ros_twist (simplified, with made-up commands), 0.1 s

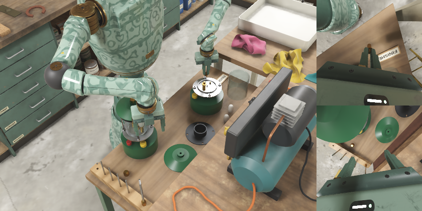R 461 -360 247, 0 1 -100, 65 76 0, 85. L 321 223 52, 1 0 -100, 70 72 1, 8. Base. Camera 1049 -919 1209, -48 50 -72, 77 64 -6

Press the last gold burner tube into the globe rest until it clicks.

right_twist: {linear: {x: 0.000, y: 0.000, z: 0.000}, angular: {x: 0.00, y: 0.00, z: 0.00}}
right_gripper: {position: 0.085}
left_twist: {linear: {x: 0.007, y: -0.010, z: 0.119}, angular: {x: 0.00, y: 0.00, z: 0.00}}
left_gripper: {position: 0.000}
cmd_vel: {linear: {x: 0.000, y: 0.000}, angular: {z: 0.00}}
